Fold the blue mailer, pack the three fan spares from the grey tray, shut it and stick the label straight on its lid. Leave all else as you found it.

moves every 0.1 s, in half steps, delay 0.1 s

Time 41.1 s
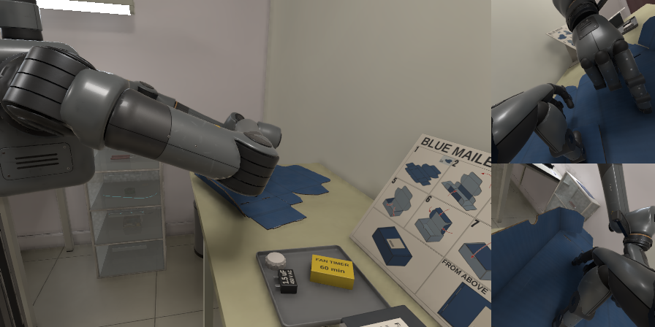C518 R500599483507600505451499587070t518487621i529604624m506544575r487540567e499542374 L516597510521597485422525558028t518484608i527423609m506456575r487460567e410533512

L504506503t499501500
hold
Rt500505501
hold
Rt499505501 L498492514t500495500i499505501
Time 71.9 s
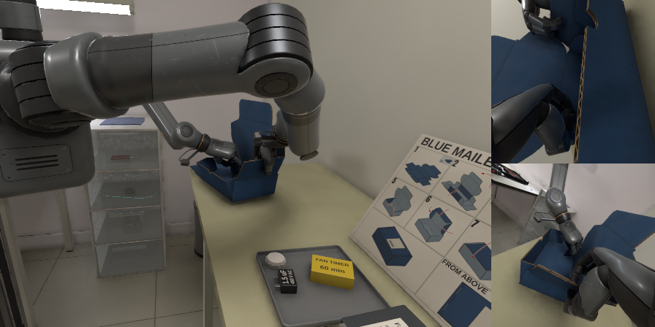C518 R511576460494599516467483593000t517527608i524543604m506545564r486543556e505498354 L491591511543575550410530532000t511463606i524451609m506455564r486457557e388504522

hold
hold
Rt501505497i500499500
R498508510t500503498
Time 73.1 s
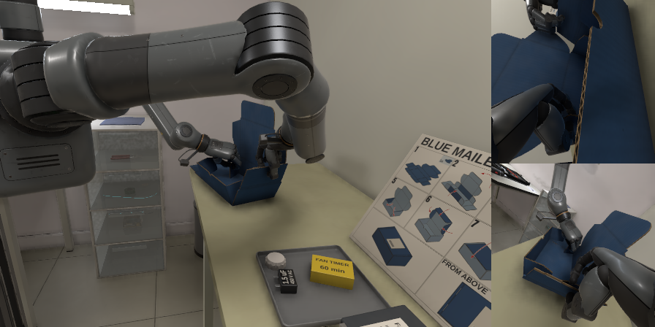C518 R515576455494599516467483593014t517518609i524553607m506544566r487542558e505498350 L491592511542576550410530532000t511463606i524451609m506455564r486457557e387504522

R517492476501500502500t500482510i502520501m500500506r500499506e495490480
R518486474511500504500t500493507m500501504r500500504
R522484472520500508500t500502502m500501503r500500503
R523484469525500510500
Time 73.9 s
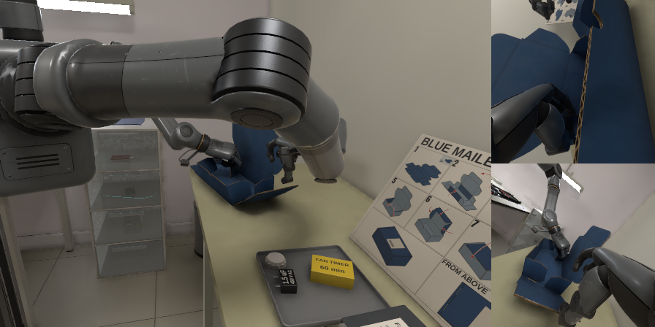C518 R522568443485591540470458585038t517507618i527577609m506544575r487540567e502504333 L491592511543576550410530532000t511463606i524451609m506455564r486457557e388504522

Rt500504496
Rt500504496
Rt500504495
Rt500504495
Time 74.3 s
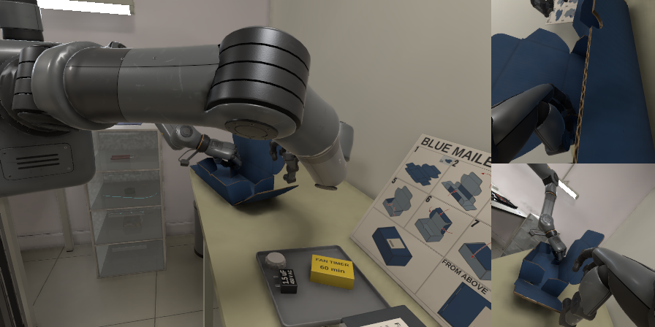C518 R523567442484588544471453583033t517512612i527577609m506544575r487540567e501507330 L491592511543576550410530532000t511463606i524451609m506455564r486457557e388504522

Rt500501500i500503505m500500504
Rt500493509i501512513m500505522
Rt499482514i502522515m500528543
Rt500475510i502523508m500552543
Rt500481504m500553526
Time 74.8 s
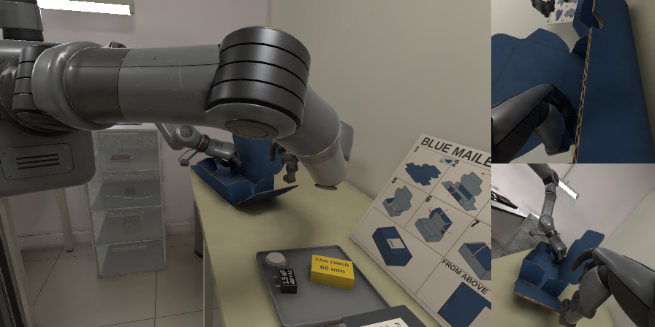C518 R523568442484588544471453583047t517507618i528591622m506549598r487540567e501507330 L491592511543576550410530532000t511463606i524451609m506455564r486457557e388504522

Rm500538508
Rt500497499i500502500m500518500
hold
R504504498t500502500i499493501m500498499
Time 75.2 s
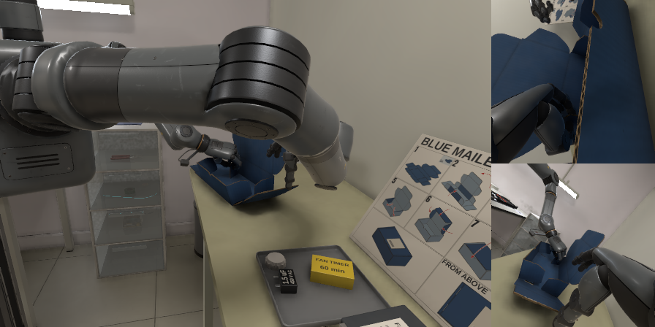C518 R523567442484588544471453583096t517488622i529606623m506604625r487540567e501507330 L491592511543576550410530532000t511463606i524451609m506455564r486457557e388504522

R499510479496498500500t500507502i499486502m500490500 L497520499
R495518458492498497500t500513502m500488500
R493520448492498497500t500516501i499489500m500488500
R492522446490498498500i499490499m500488500
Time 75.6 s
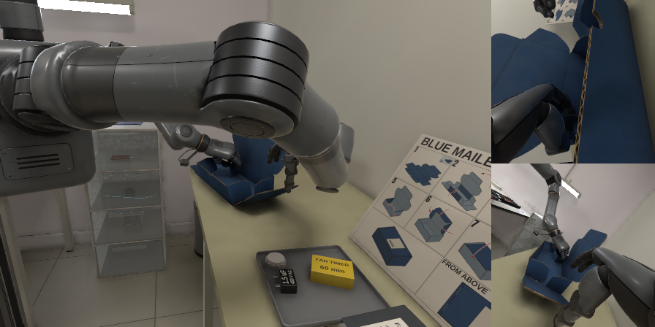C518 R522569437484590541469456584085t517494624i528594625m506597625r487540567e499506327 L491592511543576549410529532000t511463606i524451609m506455564r486457557e387504522

R493522448490498498500t500510499i499490499m500488500
R495522452493498499500i500496500m500490500
R495526458497498499500t500506500i500495500m500495500
R494528465503498501500i500497500m500499500
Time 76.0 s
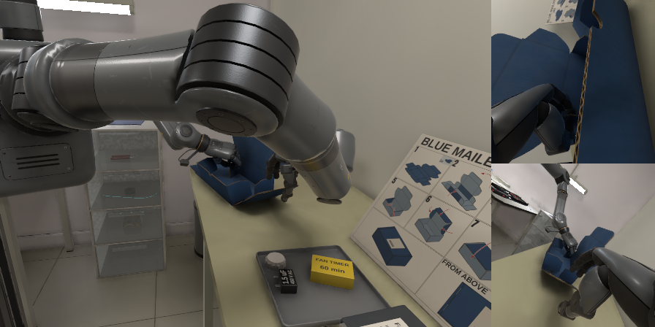C518 R520574425485592536468462586058t517509623i527583624m506583625r487540567e495504321 L491592511543576549410530532000t511463606i524451609m506455564r486457557e388504522

R497532475506498504500t501514499i499492499m500495499r500500498
R499534485512498507500t500501500i500499500m500499500r500501500
R498540496520498508500t500510499i500495500m500494499r500500499
R499542503524500509500t499495501i500503501m500501501r500500501 L500520500
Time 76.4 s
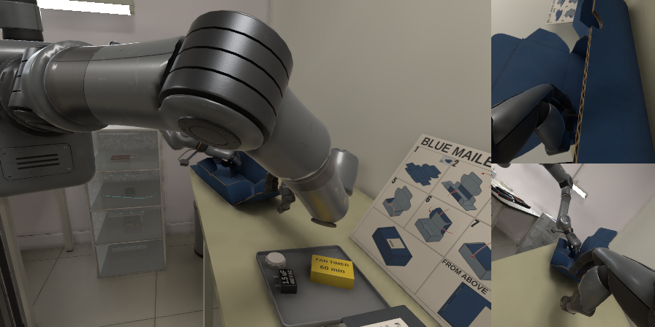C518 R518580418483590540467456584044t518518623i526577624m506579624r487540565e494507318 L491592511543576550410530532000t511463606i524451609m506455564r486457557e388504522

R497542508525500510500 L501520502
R497540512526500512500 L501518502
R491532524525500510500t500498500 L502516504
R483520535522502509500e509534518 L503516505
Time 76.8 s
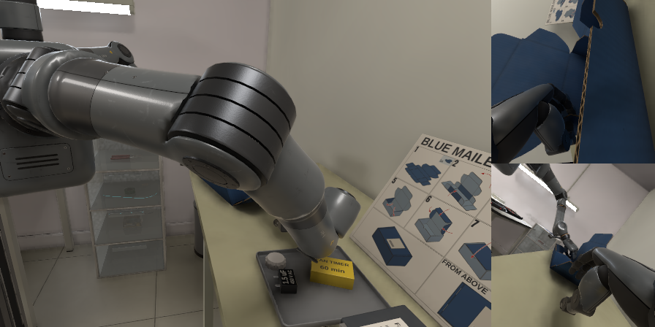C518 R517588420476579557471439573049t516514624i527580625m506579625r487540566e495516319 L491592511542576549410529532000t511463606i524451609m506455564r486457557e388504522

R475494550514500507500
R467472562508500503500 L503514505
R464464568508500503500 L501512506
R466468563512500506500
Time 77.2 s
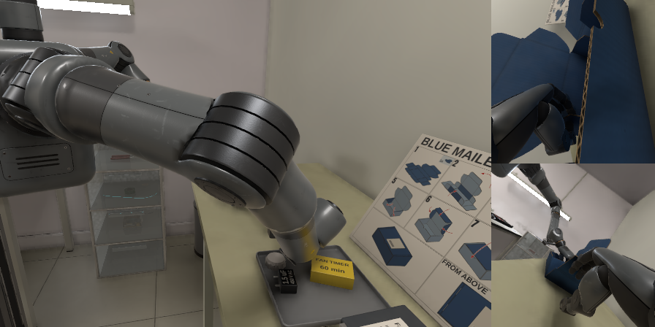C518 R512587430473570566474429565050t517514624i527580625m506579625r487540566e497521323 L491592511542576549410529532000t511463606i524451609m506455564r486457557e388504522

R468476559514500507500m500501500
R468484559512500506500
R469490557509500505500m500503500
R468494555508500503500m500504500
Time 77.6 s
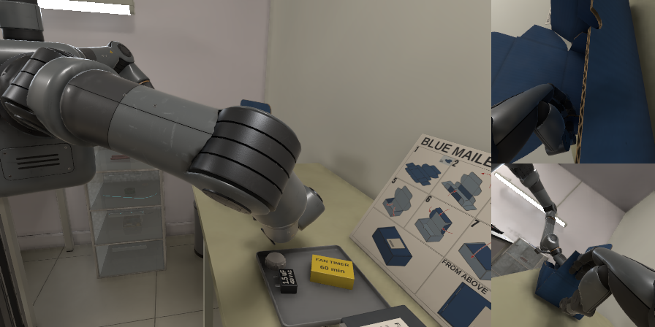C518 R504581443470563572478422559048t517514624i527580625m506577625r487540566e498525326 L491591512542576550410529532000t512463606i524451609m506455564r486457557e387504522

R469498550500500500500m500506500
R472500544492500497500
R479502541486500493500m500508501 L501520493
R480504538479500492500m500509501 L500520491
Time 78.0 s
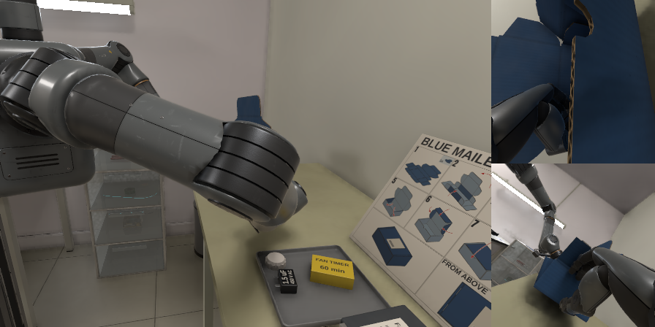C518 R498580452470561573478421557048t517514624i527580625m506576623r487540566e499529330 L491590513543575550410530532000t511464607i524451609m506455564r486457557e387503522

R486506531471502490500m500510501 L499520489
R491508528465504488500m500509501 L498520487
R498512528463506487500m500509501 L500520487
R498514528464508489500i500502500 L498522487
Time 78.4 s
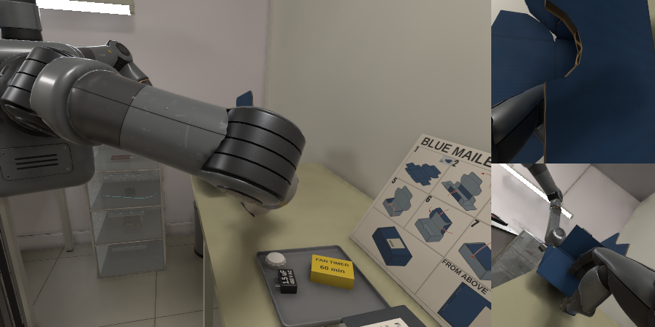C518 R494580456476574563474433569049t517514624i526579625m506579624r487540566e501524332 L491589513543575550410530531000t511465607i524452608m506455564r486457557e387503523

R500512522474506492500 L498522486
Rm500510502
hold
Rm500512502
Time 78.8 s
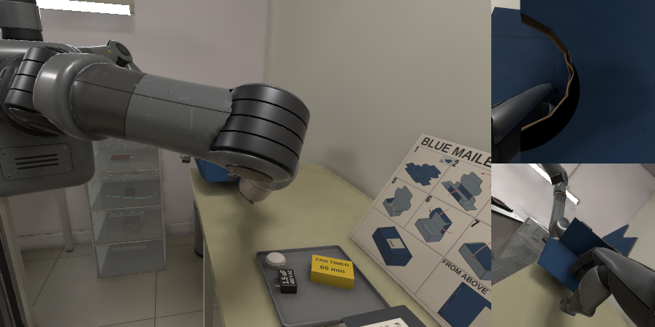C518 R494581457482583553473444579048t517514624i527580625m506577624r487540566e502519334 L491589514543575550410530531000t510465608i524452608m506455564r486457557e386503523

R501508515m500513502
R502510513i500502499m500514501
R504512500496500502500
R506516490502500504500i500501500m500515501
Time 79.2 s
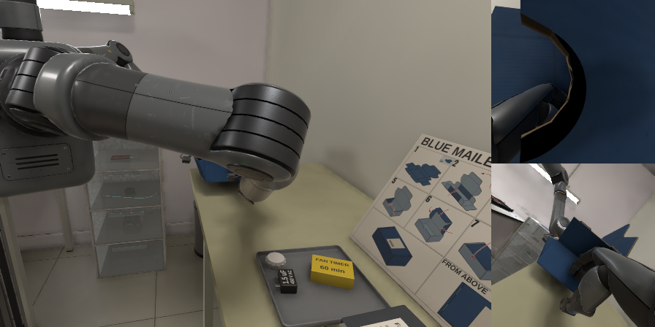C518 R494581457482583553473444579048t517514624i527580625m506577625r487540566e502519334 L491589514542575550410530531000t510465608i524452608m506455564r486457557e386503523

R507516486504502505500i500499501
R508516479509504505500e489514477 L499518485
R508518474511504504500e487522477
R509518476511504504500m500506500e485522474 L499514489
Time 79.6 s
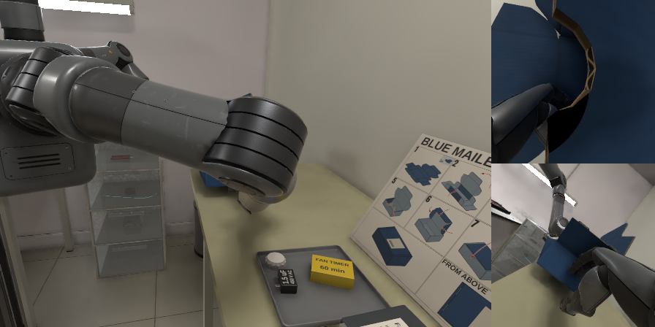C518 R495585454481580557476440576053t517514624i527581625m506585626r487540566e500523330 L491590513542576550410530532000t511465607i524452608m506455564r486457557e386503522

R506520475510506502500m500503500
R505518473508506503500m500500499
R504514471505504502500m500497499
R504512476504502500500m500496499
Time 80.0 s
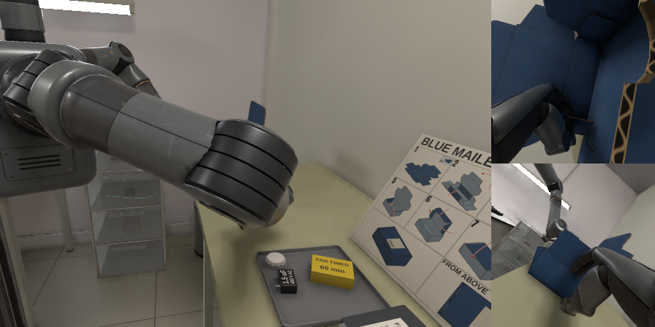C518 R496588448481575564481433572055t517514624i527580625m506589626r487540566e497528324 L491591512542576549410529532000t510464607i524453608m506455564r486457557e387504522

Rm500495500 L497508499
R501504497m500495500
Rm500496500
Rm500497500
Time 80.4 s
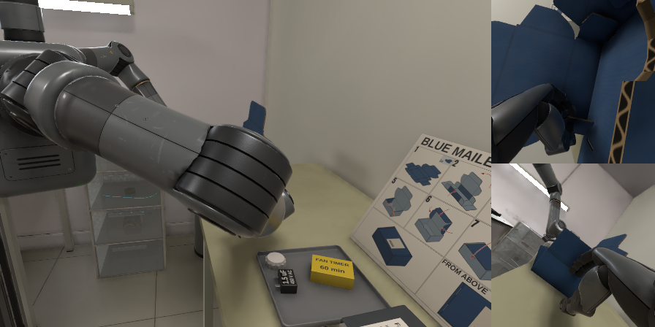C518 R497589445482573566482432571052t517514624i527580625m506583625r487540566e495529322 L491591512542576549410529532000t510464607i524453608m506455564r486457557e387504522

hold
Rm500499500
R500500500
R499498498m500499499
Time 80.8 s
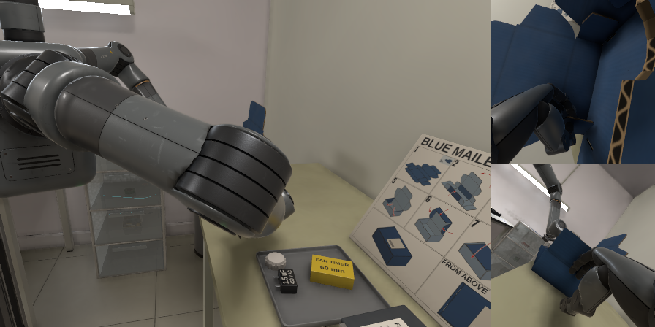C518 R497590445482573566482432571050t517514624i527580625m506580625r487540566e495529322 L491591512542576549410529532000t510464607i524453608m506455564r486457557e387504522

hold
hold
R484502472498510501500m500501500
R466500443496518500500 L497510499
